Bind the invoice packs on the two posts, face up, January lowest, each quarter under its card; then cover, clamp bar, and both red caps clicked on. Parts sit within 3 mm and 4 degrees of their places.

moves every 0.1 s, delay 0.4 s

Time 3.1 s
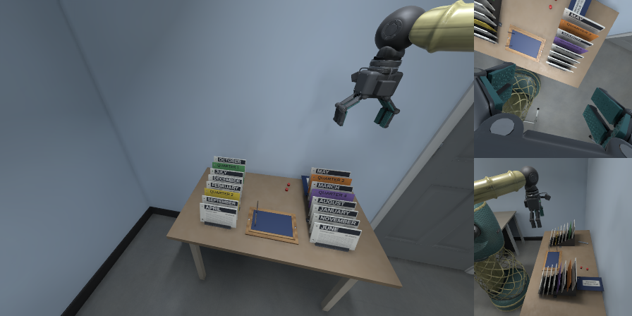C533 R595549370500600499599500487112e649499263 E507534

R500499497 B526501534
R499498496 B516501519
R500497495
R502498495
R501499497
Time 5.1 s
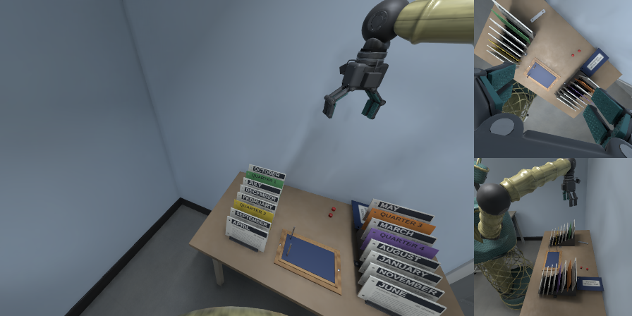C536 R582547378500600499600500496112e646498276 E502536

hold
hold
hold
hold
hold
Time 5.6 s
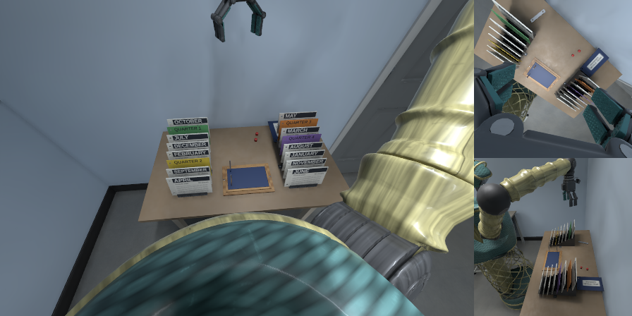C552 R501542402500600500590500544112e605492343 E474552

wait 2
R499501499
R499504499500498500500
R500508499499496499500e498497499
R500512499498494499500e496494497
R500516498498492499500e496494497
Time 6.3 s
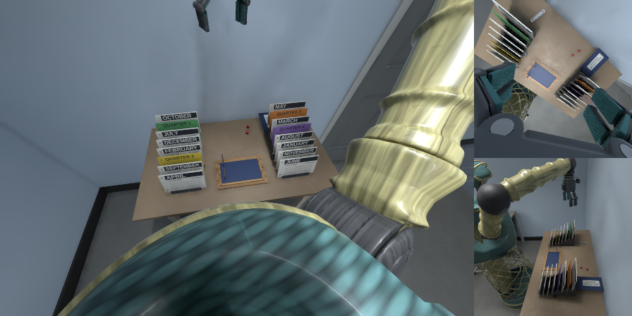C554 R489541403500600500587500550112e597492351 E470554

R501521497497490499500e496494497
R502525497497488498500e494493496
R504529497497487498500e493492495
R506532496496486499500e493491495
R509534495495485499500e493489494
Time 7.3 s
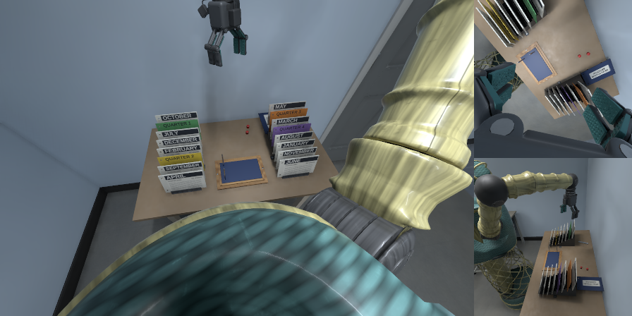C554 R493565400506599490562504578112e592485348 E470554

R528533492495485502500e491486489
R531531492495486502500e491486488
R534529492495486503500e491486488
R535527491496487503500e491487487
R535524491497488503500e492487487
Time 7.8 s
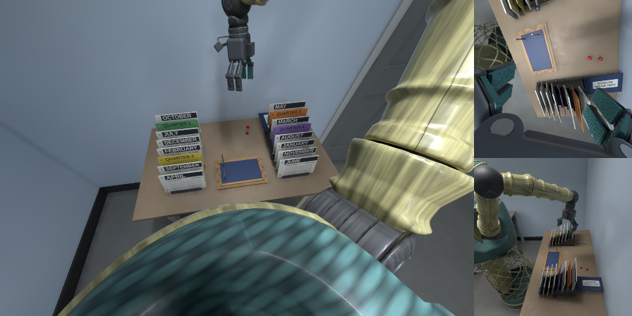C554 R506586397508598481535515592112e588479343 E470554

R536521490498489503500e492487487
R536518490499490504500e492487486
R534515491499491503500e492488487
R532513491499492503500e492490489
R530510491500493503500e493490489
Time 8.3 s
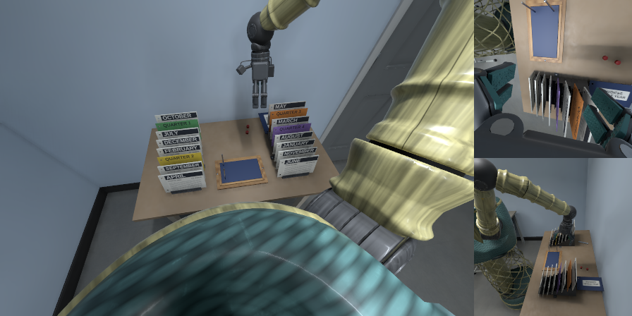C554 R525601392507596475510524596112e584472336 E470554

R527508491501494502500e494491489
R524506492501494501500e494493491
R521505493500495501500e494494493
R516504495500497501500e495495494
R512502496501498500500e496496495
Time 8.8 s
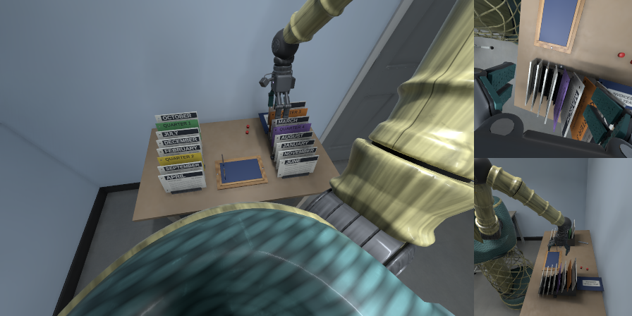C554 R543609387504597475493526596112e581466330 E470554

R508501497501498500500e497496497
R504500498e497498499
hold
hold
hold
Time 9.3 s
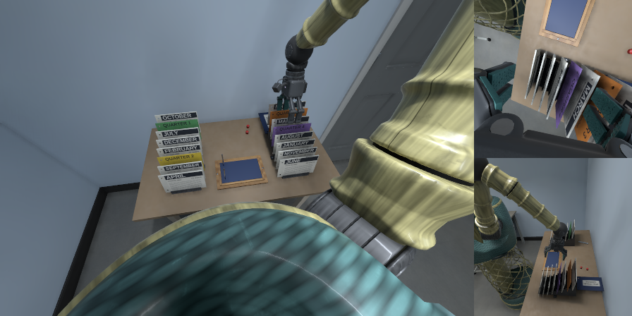C554 R553611384504597476486524596112e579463326 E470554

hold
hold
hold
R499499499
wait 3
R500510497500500500460
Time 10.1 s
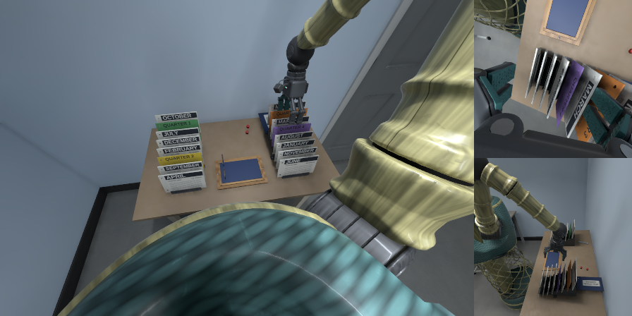C554 R553611384504597476485524596112e579463325 E470554

R500521494500500500460
R501530493500500500460
R501533493500500500460
R501527493500500500460
R500518494500500500460
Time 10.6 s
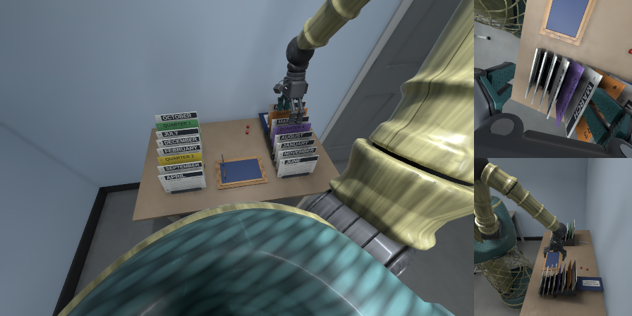C554 R553613383504597476485524596112e578463327 E470554

R500508497501500500465
hold
R500499499500500500500
hold
R501501500
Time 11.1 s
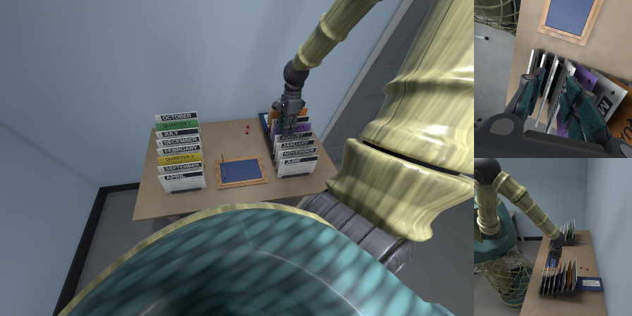C554 R554628379504597475485525596023e576469336 E470554

R505507499
R510515497
R508522496
R503524495
R500521494
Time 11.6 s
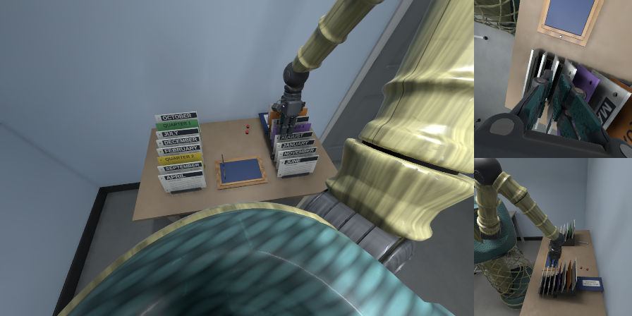C554 R554628379504597476485524596014e576469336 E470554

R500517494
R500509497
hold
hold
R499499499500500500487
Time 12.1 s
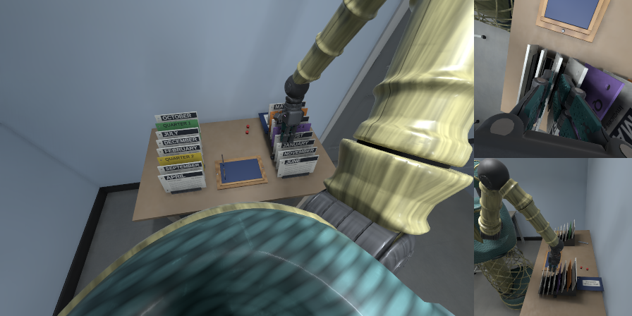C554 R557639377504597476485525596014e576475343 E470554

hold
hold
R500500500
hold
hold
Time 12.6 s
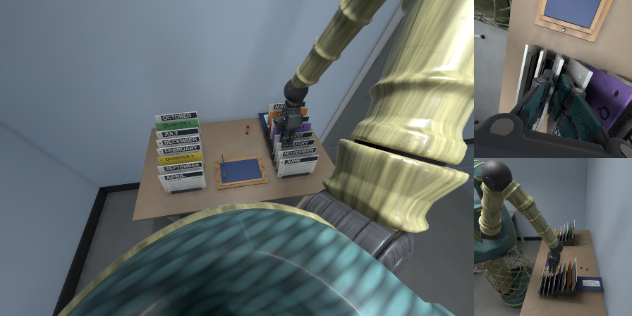C554 R557642377504597476485524596013e576476345 E470554

R498485503
R496469507
R491456509
R486450509
R481450509498500499500
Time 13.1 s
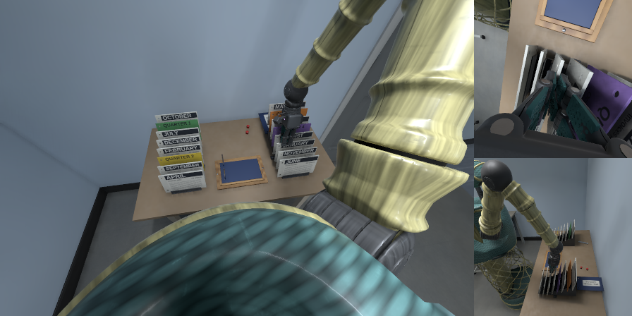C554 R557641377504597476485525596005e575476345 E470554

R476456508494500499500
R469474502488500498500
R464492497483500498500
R463503495481500497500
R464505493480500497500
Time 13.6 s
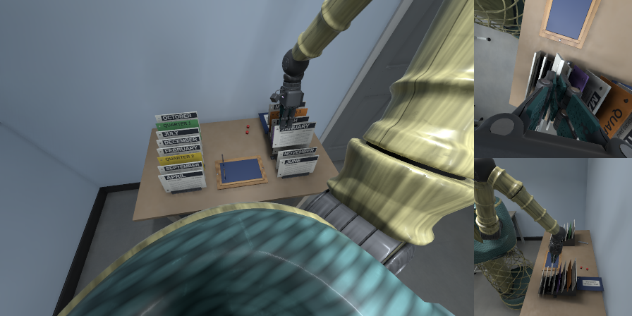C554 R550617382504597474485526595004e576466331 E470554

R464505492480500498500
R463505492481500498500
R464505493481500497500
R464506493481500497500
R466509493481501497500
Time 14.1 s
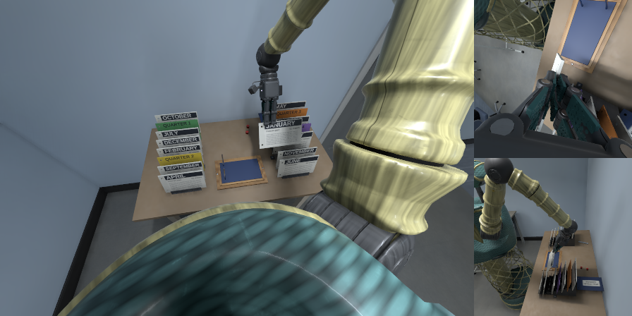C554 R531614379509583445487556582004e565471343 E470554

R470514493482501497500
R474519494483500498500
R476523495484500498500
R478526496485501498500
R480528496486501498500
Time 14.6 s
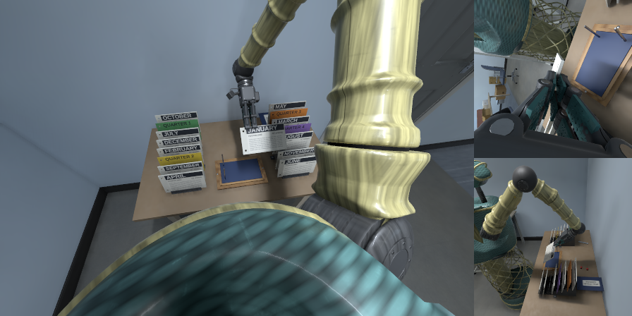C554 R512617376513558420491581558004e549486361 E470554

R482529496486501498500e474546523
R482530496486500498500
R482530496486500497500
R483529496486500497500
R486525496488501498500
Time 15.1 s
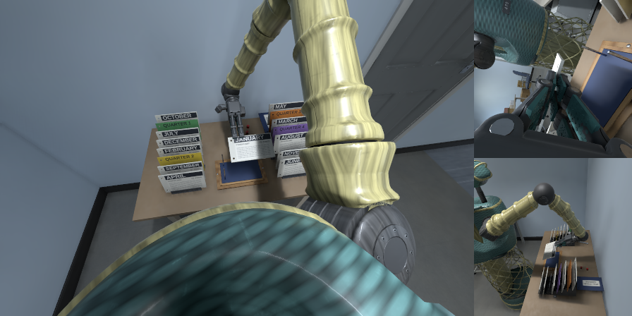C554 R500631374515532407495595532004e535509376 E470554

R489519497491501499500
R494510498
R498503498499500500500
hold
hold
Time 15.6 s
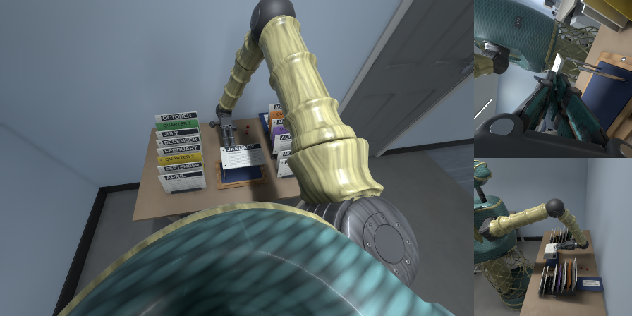C554 R491646372516508402499600508004e523535385 E470554

R499504501500500499500
R499509501499500498500
R499512501
R499514500
R500519499501500500500
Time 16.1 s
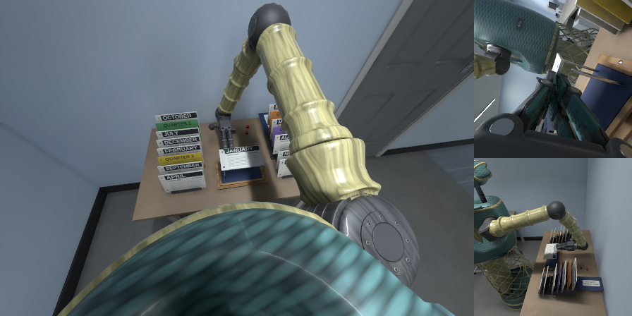C554 R490648372515506401499600505004e522539387 E470554

R500523499
R500528500
R500530500501500500500e492524502
R500526500e493520501
R500518499e496515501
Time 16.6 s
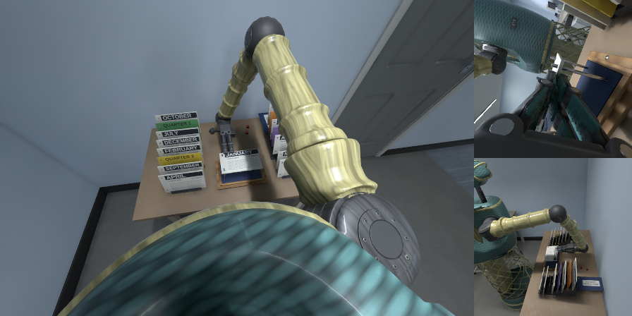C554 R489657372516505401500600505004e519546388 E470554

R500509499e497507500
Re499502500
hold
hold
R499499500500500500510
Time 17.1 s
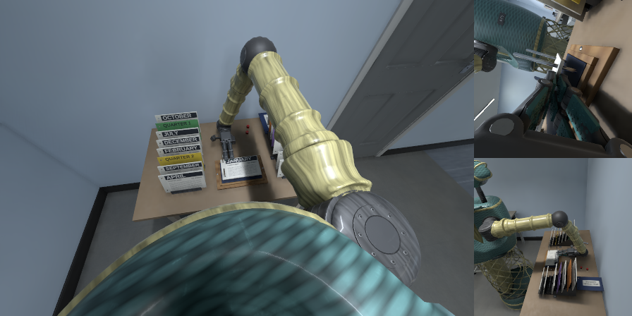C554 R490669372516506401500600506004e516558389 E470554

R499499500500500500507
hold
R500500499
R501500501
R507499510
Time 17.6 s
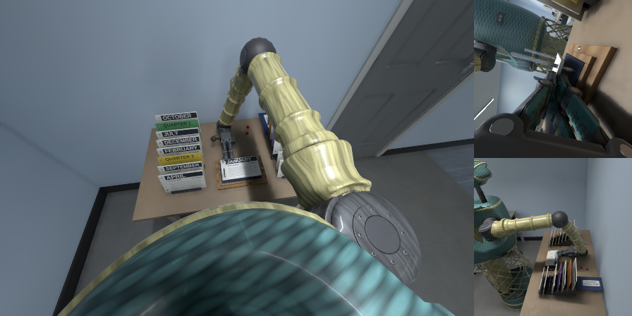C554 R489670372516506401500600506005e516558389 E470554

R513496519501500500500
R510483518505500501500
R502467511510500502500
R494456504514500502500
R490451499515500502500e506432484
R488450498515500502500e504433480
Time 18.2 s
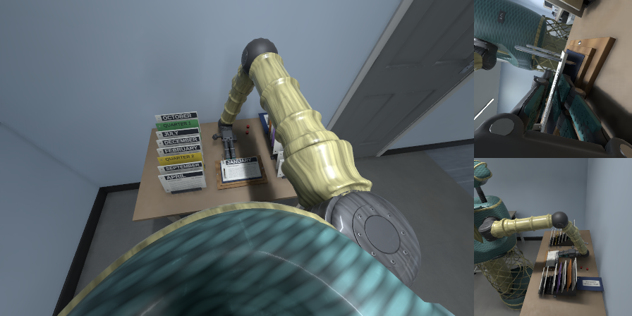C554 R492669377516507401500600507013e518559390 E470554

R486451498516500502500e505434476
R482453498517499503500e504437473
R478456497517499503500e501442470
R472461496517500503500e496448468
R468467495517500503500
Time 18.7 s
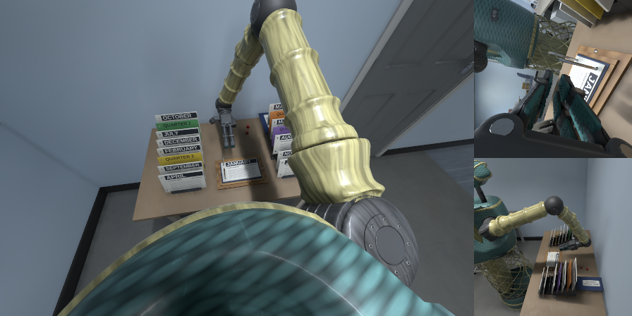C554 R490647379515531406496595531013e523527383 E470554

R463473494518500503500
R459479494518500503500
R455485493517500503500
R451490493517500503500
R450494493517500503500
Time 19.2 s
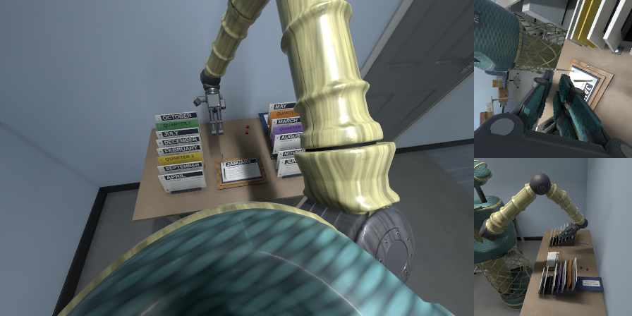C554 R477624378513561421491580560013e522497367 E470554

R449497492517500503500e465483468
R449499491517501503500e463486467
R449500491516501503500e464489467
R453505491515500503500e464494469
R458511491514500503500e465498473
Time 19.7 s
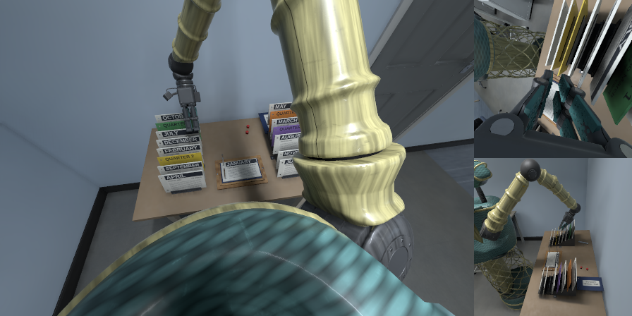C554 R451617374509583446487555582013e509482350 E470554

R473517492509500502500e474503485
R488520493504500502500e485506496
R498514497e494505501
Re500501501
hold
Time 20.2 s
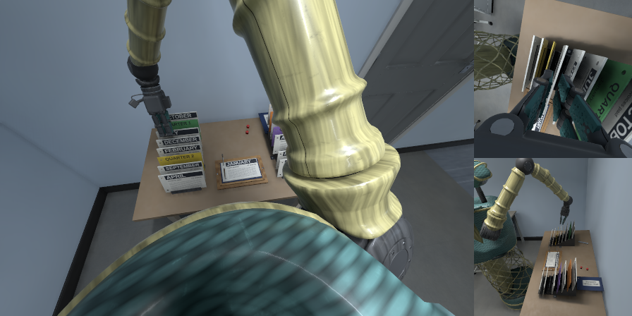C554 R425619370505596472485528595013e489478333 E470554

hold
R500509500
R500519500
R500524497
R501523495
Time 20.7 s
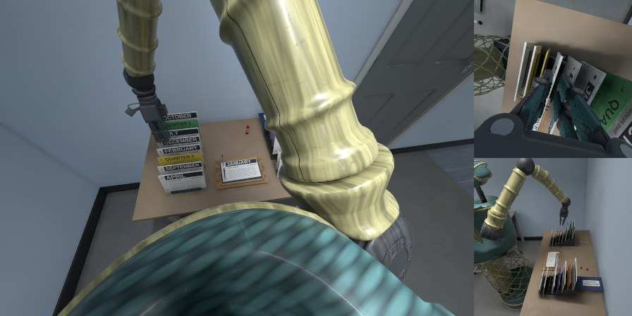C554 R422624368504597476485525596013e484479332 E470554

R501520495501500500500
R501516495
R500508497
R500502499
hold
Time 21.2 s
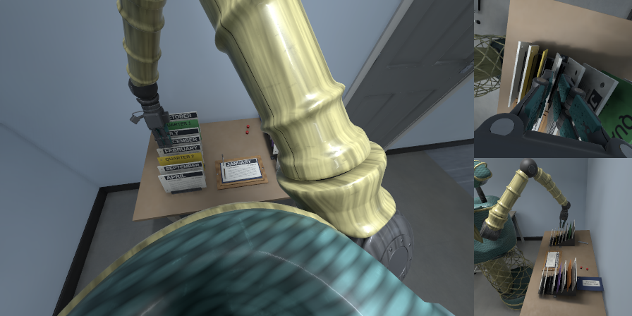C554 R422633367504597475485525596013e482484335 E470554

R500500500500500500487
R500500500
hold
hold
hold
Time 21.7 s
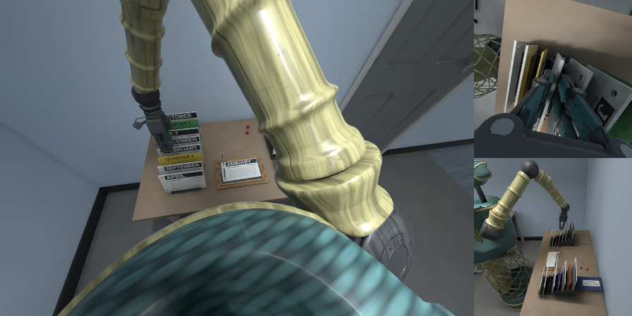C554 R422638366504597476485524596013e480486336 E470554

hold
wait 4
R501486504
R503472508
R507460511
R511455513
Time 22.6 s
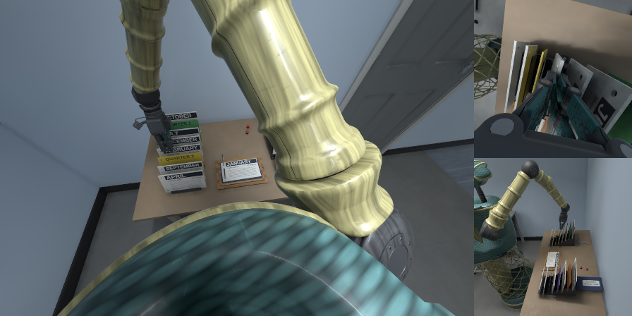C554 R423638366504597476485524596005e480486336 E470554

R517454514498500499500
R524459513495500499500e529482498
R534472510490500498500e533492511
R542486505485500497500e535502524
R546496504482500497500
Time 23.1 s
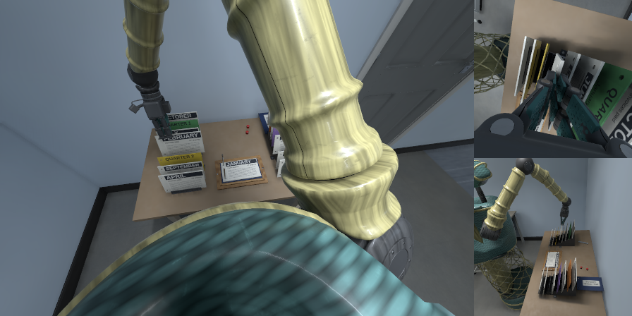C554 R426620371503597476485524596004e488478333 E470554

R546499503482500497500
R546499501482500496500
R546499501482499496500
R546500502482499497500
R545502502482500496500e524518525
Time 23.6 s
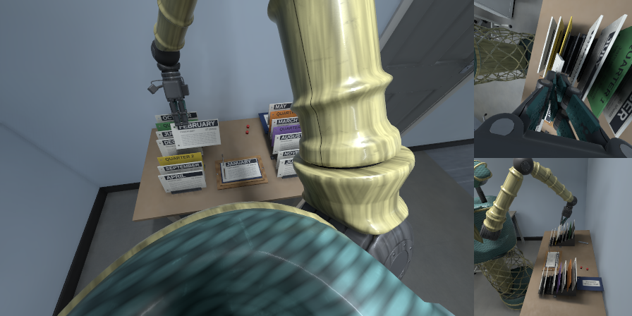C554 R447609375506589454487547587004e507475340 E470554

R539506501482500496500e517521524
R532511499483500497500e512526525
R526517499484500497500
R520522499485500497500
R514527498485499497500
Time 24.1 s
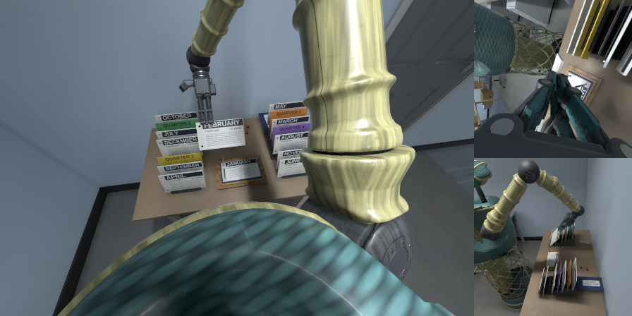C554 R472609375511568428490573568004e523483355 E470554

R510530497486500497500
R508531497487500498500
R507531496487500498500
R506532496487500498500
R506532497487500498500
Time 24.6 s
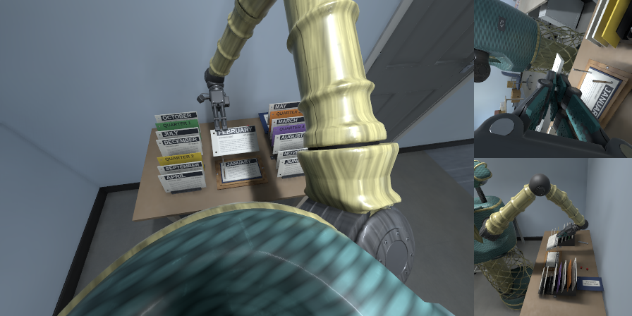C554 R483619375514546412493589546004e527499369 E470554

R507532497487500497500e491544517
R507530497488500497500e492542514
R505526497490500498500e493538511
R504520498492501499500e494531508
R502511499e497516504
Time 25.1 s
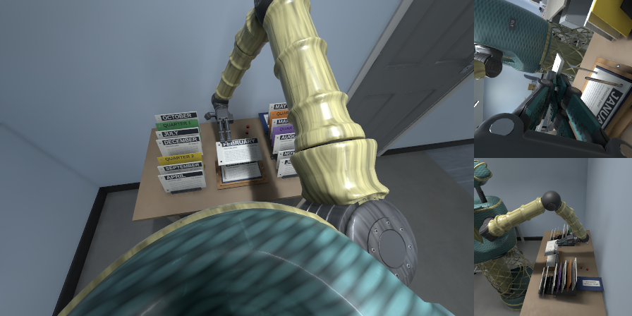C554 R488638373515520403497598520004e524523381 E470554

R500503498499500500500e500506502
hold
R500499499
R500500500
R500502500
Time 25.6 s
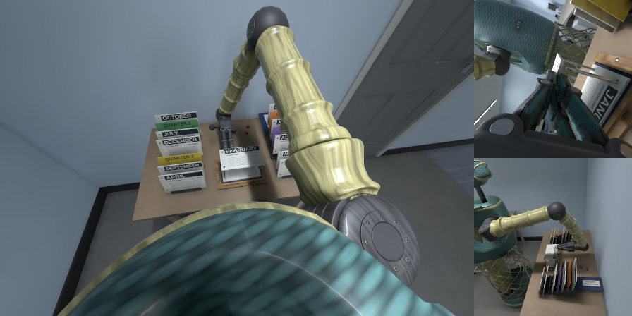C554 R490649373515505401500600505004e521540387 E470554

R499505500
R499509499
R499513499
R500518499
R500522500
